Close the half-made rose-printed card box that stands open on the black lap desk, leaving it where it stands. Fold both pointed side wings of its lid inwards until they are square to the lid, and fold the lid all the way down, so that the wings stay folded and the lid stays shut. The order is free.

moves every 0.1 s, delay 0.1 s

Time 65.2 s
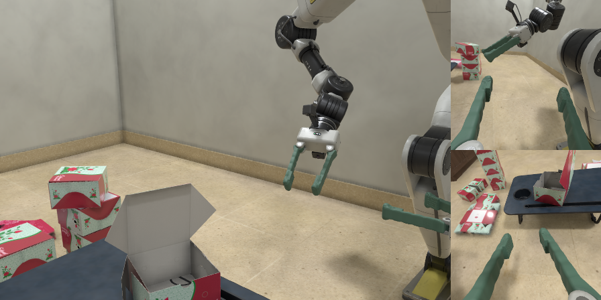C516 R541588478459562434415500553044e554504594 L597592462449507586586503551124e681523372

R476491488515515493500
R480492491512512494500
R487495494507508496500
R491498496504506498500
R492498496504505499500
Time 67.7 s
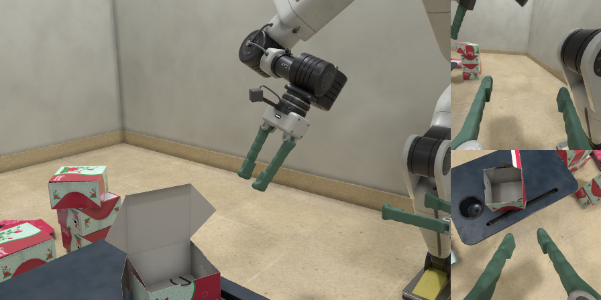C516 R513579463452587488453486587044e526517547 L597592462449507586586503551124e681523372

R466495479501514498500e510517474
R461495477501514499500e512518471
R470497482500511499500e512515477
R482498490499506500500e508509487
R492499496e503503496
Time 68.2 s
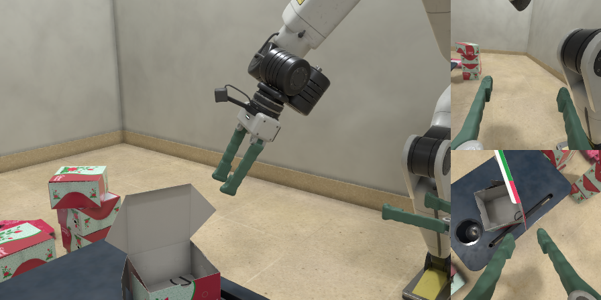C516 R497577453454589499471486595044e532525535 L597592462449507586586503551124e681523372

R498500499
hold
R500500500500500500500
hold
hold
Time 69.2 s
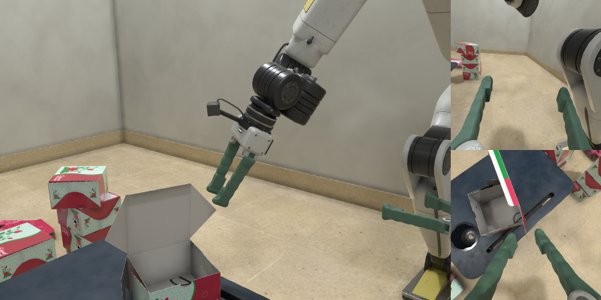C516 R494587454454589499473487595026e545534536 L597592462449507586586503551124e681523372

R495516502500500501474e517509500
R497507500
hold
R500500500
hold
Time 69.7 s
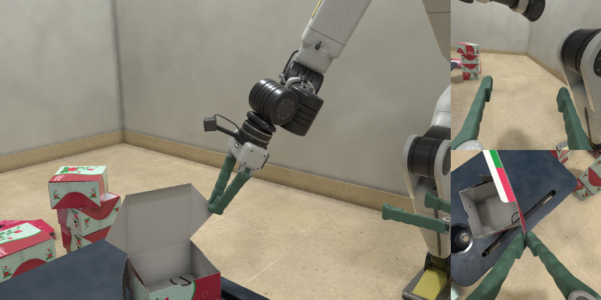C516 R493592455453589500473486595000e549536535 L597592462449507586586503551124e681523372

hold
hold
hold
R499499500494506498500
R498498500489512496500e530513498
R497498500486516494500
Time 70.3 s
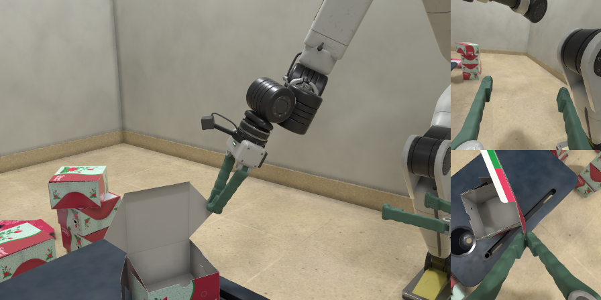C516 R493591455457590496481495598000e557539535 L597592462449507586586503551124e681523372

R494497501485518492500
R495497502484520490500
R493496503485521488500
R492497503485522486500
R490497501487524483500
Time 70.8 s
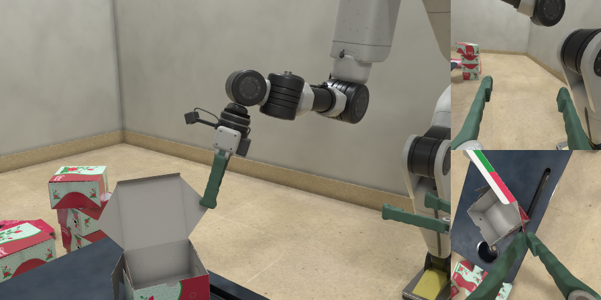C516 R489589456473595482521524595000e578545514 L597592462449507586586503551124e681523372

R488497499489527480500e484492464
R487497496494529479500
R488497495499530480500
R487496493504530480500
R486497492507531480500
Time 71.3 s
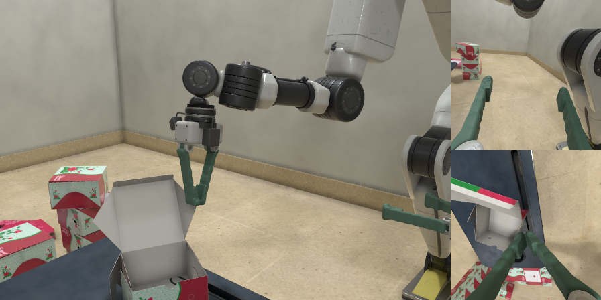C516 R483588454499598482575513565000e560538501 L597592462449507586586503551124e681523372

R485499493508531481500
R486501494509530482500
R486503495509530485500
R486504497509531489500
R486506500509530491500
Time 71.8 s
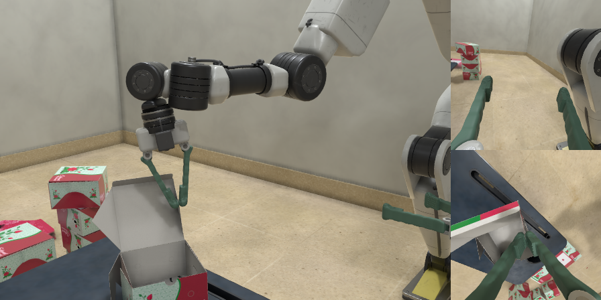C516 R475588451522597492597479511000e537523490 L597592462449507586586503551124e681523372

R486507501510529491500
R486507502511528492500e473465483
R487505504511527493500e474466489
R491505504509522494500e477470494
R494504503506514496500e483478498
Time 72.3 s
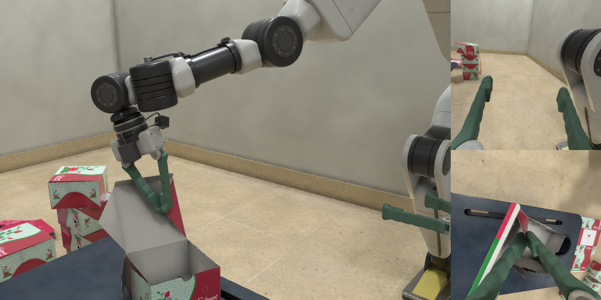C516 R468590452534594496585467459000e522504482 L597592462449507586586503551124e681523372

R499502501501502500500e499500502
R505499498495490503500e518525505
R510496496492481506500e527538509
R513495496490475507500
R515495497490472507500
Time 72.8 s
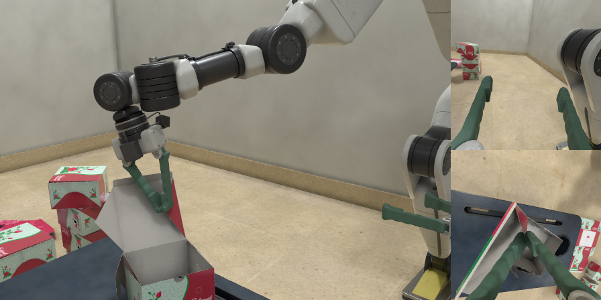C516 R470589451529596495593471479000e530515486 L597592462449507586586503551124e681523372

R518496496494469509500
R520496493501468513500
R519499488511476514500
R517503485519487513500e505506507
R514505484522494514500e497497498
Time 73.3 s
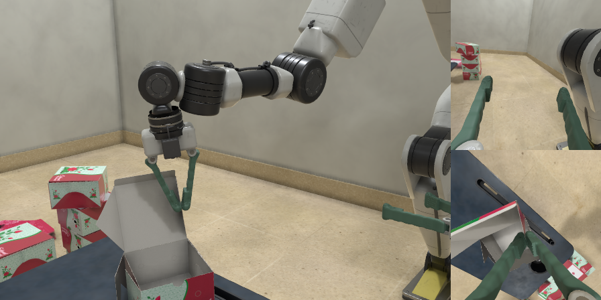C516 R479588446506599516597490522000e541527493 L597592462449507586586503551124e681523372

R512508484522497513500e493490487
R509509485521499512520e493484474
R504506491514500507500
R501501497
R500499500499500500500
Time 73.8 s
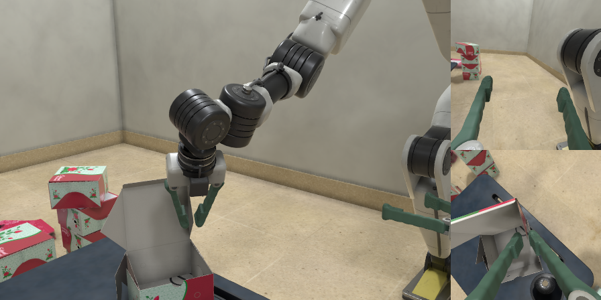C516 R483591441489589545597501523025e538521484 L597592462449507586586503551124e681523372

hold
hold
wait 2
R500500500
R500500500500500500518
R501496497
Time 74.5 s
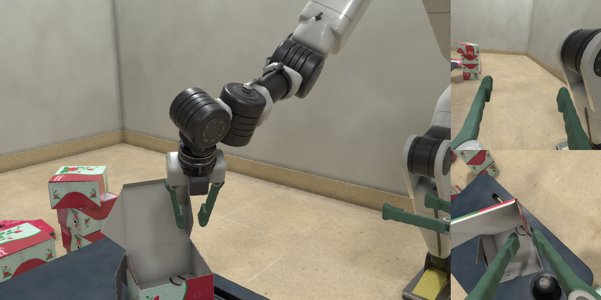C516 R483591441489589544597501523026e538521485 L597592462449507586586503551124e681523372

R501491492
R494485486496505501500
R484483483491511502500
R469484481484519503500
R457487481478525504500
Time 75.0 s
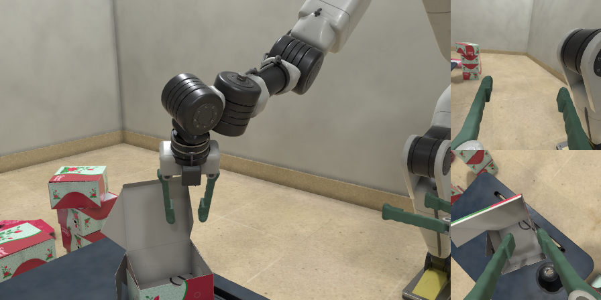C516 R479584434492593536599505511044e536516480 L597592462449507586586503551124e681523372

R449489484475528504500
R445490489475529505500
R445491494476528505500
R447491499478526505500
R457493501483520504500
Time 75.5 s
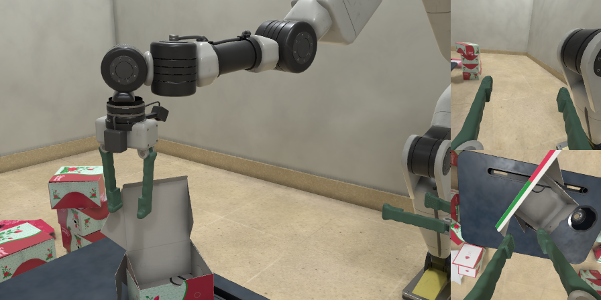C516 R451579428494600495590503457044e529506475 L597592462449507586586503551124e681523372

R470495502488514503500
R484497501494507503500
hold
R499500500500500501500
hold
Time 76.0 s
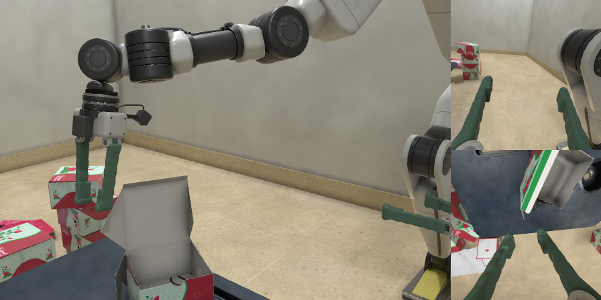C516 R440577428489598481581498442044e527504475 L597592462449507586586503551124e681523372

R500501500500500500482
R501508501
R502516502501501501500
R504525504502502501500
R505529505
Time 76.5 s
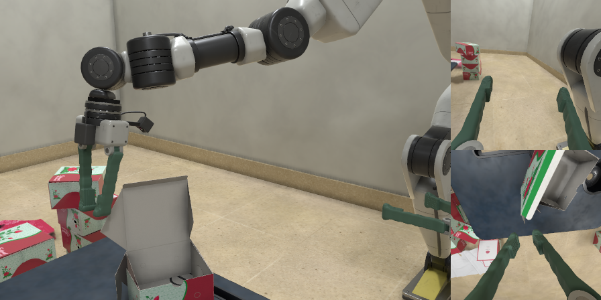C516 R441583429488598483580500441026e527505476 L597592462449507586586503551124e681523372

R505524505
R503516504500500500474
R501507502
R500502501
hold
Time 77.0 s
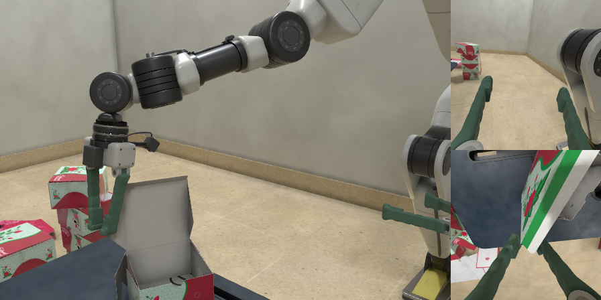C516 R442591431488598483580500440008e528506477 L597592462449507586586503551124e681523372

hold
hold
hold
hold
R501498502494495498500
R501497505487489496500
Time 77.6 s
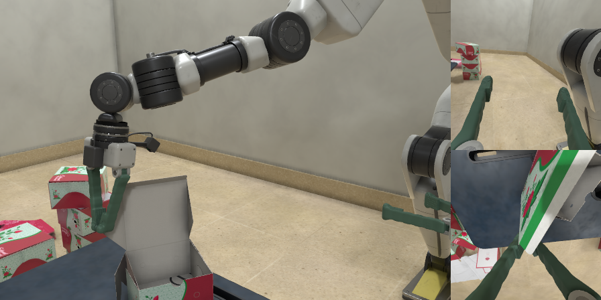C516 R442591430488598482581499441000e528507478 L597592462449507586586503551124e681523372

R501496509481485496500
R501494510478483498500
R503495512477482501500
R505497512478482505500
R508497510481481511500
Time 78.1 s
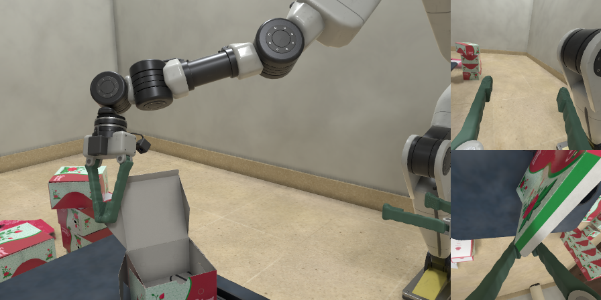C516 R443588436502585447594480473000e527512485 L597592462449507586586503551124e681523372

R511497507485480517500
R512498505489480517500
R510500504492481513510
R506500501495488508509
R503501499498495503500
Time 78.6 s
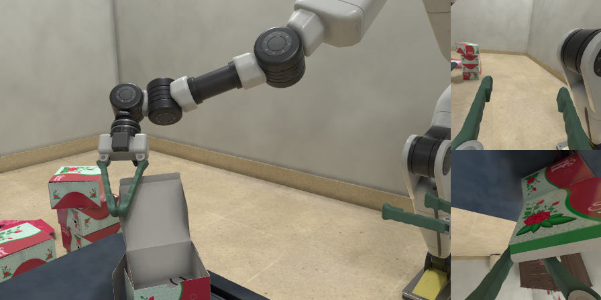C516 R448587440505571429599504510008e530515487 L597592462449507586586503551124e681523372

hold
hold
R499500501508500500500
R498500500517499500500
R498499499522499501500
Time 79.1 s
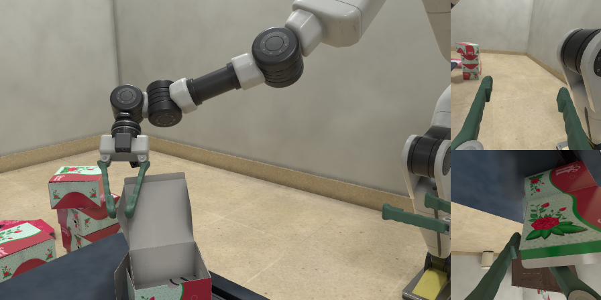C516 R448587439505576435599504513015e530516487 L597592462449507586586503551124e681523372

R497499500523499502500
R498500499523499502500
R498500499522499502500
R500500500522499501500
R500500500523498501500
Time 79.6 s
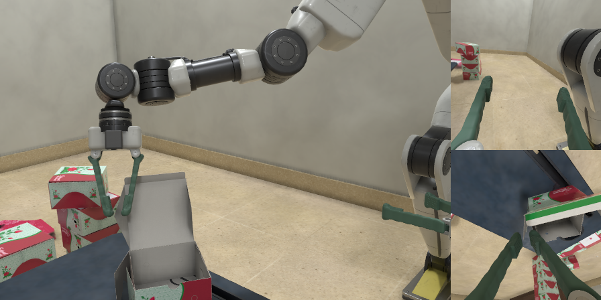C516 R447587439503596473599501517015e527513487 L597592462449507586586503551124e681523372

R499500501520498502485
hold
R500500501502500500500
hold
R500500500500500500500
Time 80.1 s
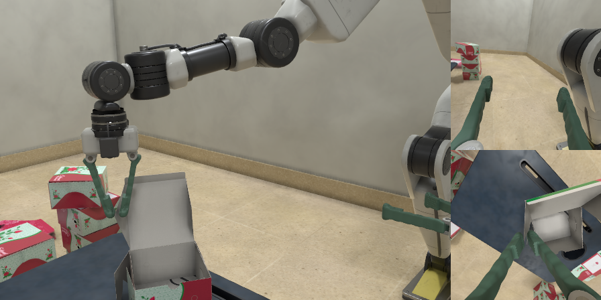C516 R447587440502600495598499518002e523507485 L597592462449507586586503551124e681523372

hold
R501500500499498501500
R505501501498491504500
R510502503497484507500
R514502505496476509500
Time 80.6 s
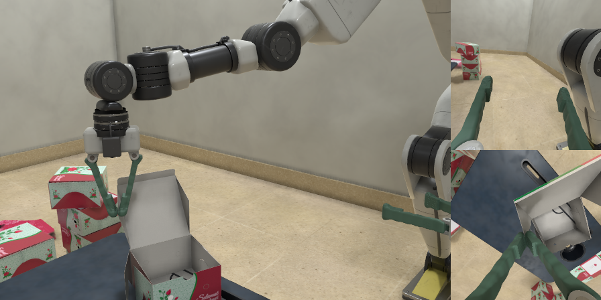C516 R448587440498600493596504527000e529515488 L597592462449507586586503551124e681523372

R515503507497471510500
R515505508498469511500
R514507510499469512500e530526517
R512508511499469512500e529523517
R510510512500470513500
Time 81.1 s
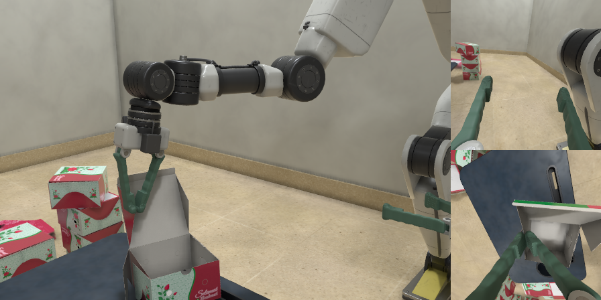C516 R456587444483597483565524572000e545531499 L597592462449507586586503551124e681523372

R508511513500470514500
R506511512500473512500
R504509508500481508500
R502505503500493503500
R499499496499507496500
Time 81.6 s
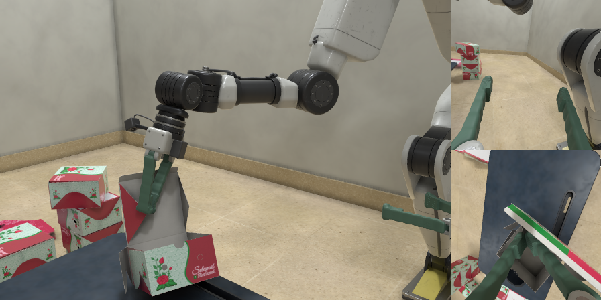C516 R459591450472592473522533592000e552537508 L597592462449507586586503551124e681523372

R496495490498519490500
R493493486498529486500
R491493484501533486500
R492494483508530490500
R494497482514526494500
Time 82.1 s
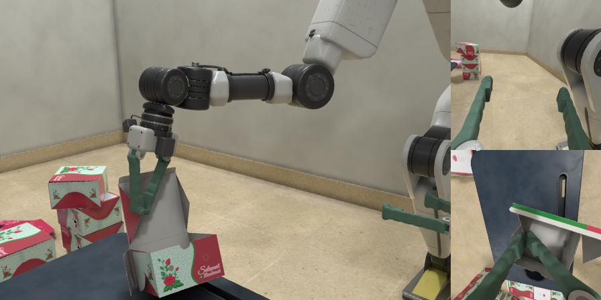C516 R456588443482597484565524572000e542529497 L597592462449507586586503551124e681523372

R497499484516518499500
R501501486517508504500
R504502488517502506520
R502501493511500504500
hold
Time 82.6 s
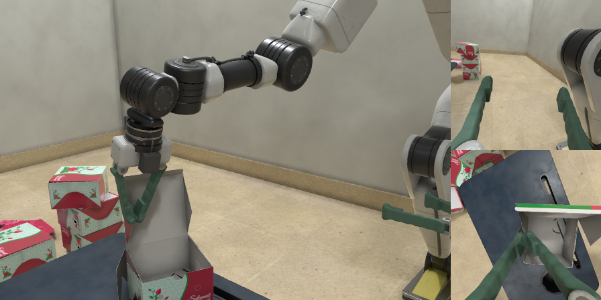C516 R456588435478596518580507560001e531516488 L597592462449507586586503551124e681523372

hold
R500500500
hold
R500500500
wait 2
R498501499502506500500
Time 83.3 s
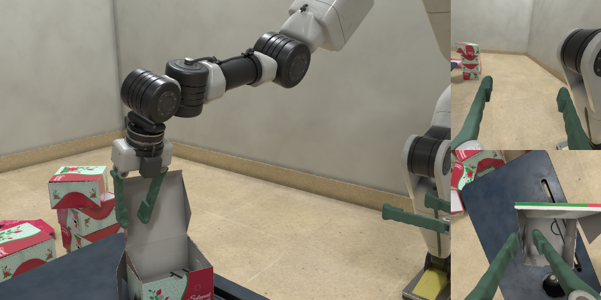C516 R456588435478596519580507560026e531516488 L597592462449507586586503551124e681523372

R495502500503511500500
R493502499503513501500
R494502500503513500474
R496500500502508500500
hold
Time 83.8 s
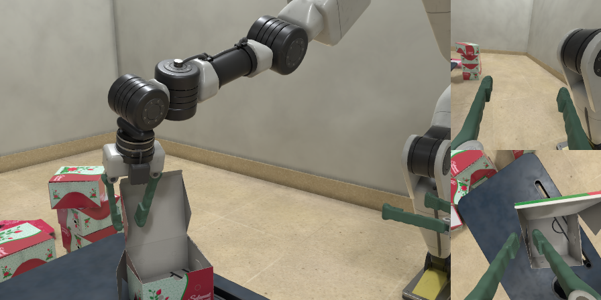C516 R453589435482595527590504543025e526504477 L597592462449507586586503551124e681523372

hold
hold
hold
hold
R498499503494500497500
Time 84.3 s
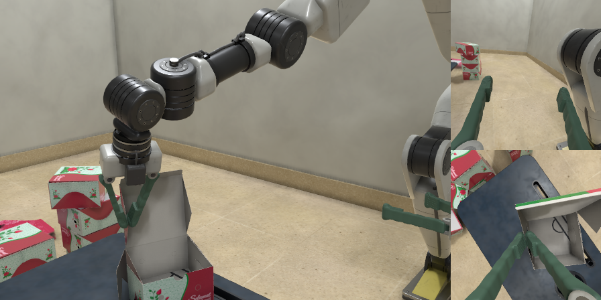C516 R453589435482594528590504543000e526505477 L597592462449507586586503551124e681523372

R497497507487500494500
R495496513483500492500
R494496514482500492500
R493497515481500492500
R493499515481500491500
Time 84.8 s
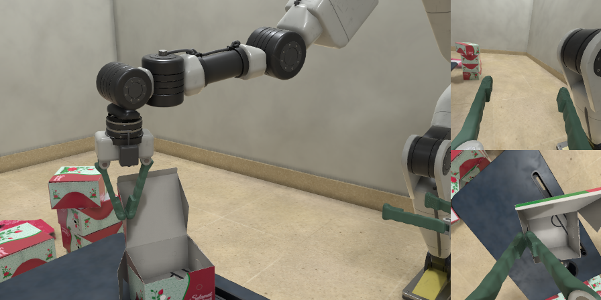C516 R450587440494600502591505542000e528515489 L597592462449507586586503551124e681523372

R495501512485500493500
R498501505493500497500
hold
hold
hold
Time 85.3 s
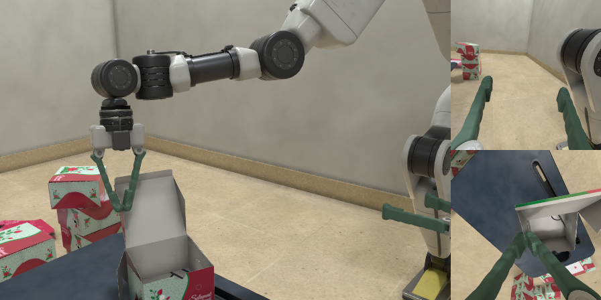C516 R448587444502599484591504541000e528515490 L597592462449507586586503551124e681523372

R504501502499494503500
R508502504497487507500
R511502506496481510500
R511503508496476512500
R510504509497474512500
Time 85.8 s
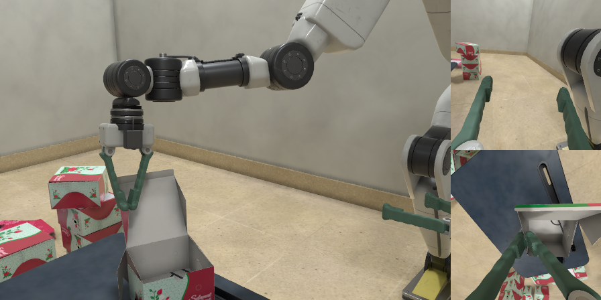C516 R452587446495598479578517560000e538525494 L597592462449507586586503551124e681523372

R510505509498473512500
R508506510499473513500
R507507511499473513500
R505508512499474514500
R503508511499476514500
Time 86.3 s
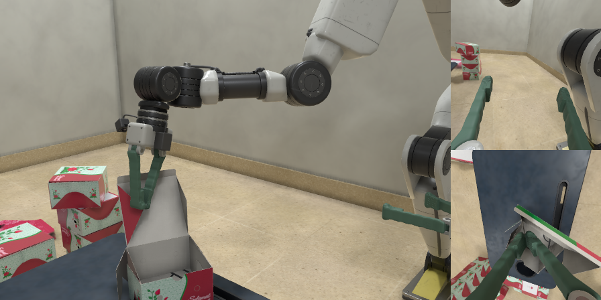C516 R456589452483594470534534588000e548533501 L597592462449507586586503551124e681523372

R502507508500482510500
R501505505500489506500
R501503501500495503500
hold
hold
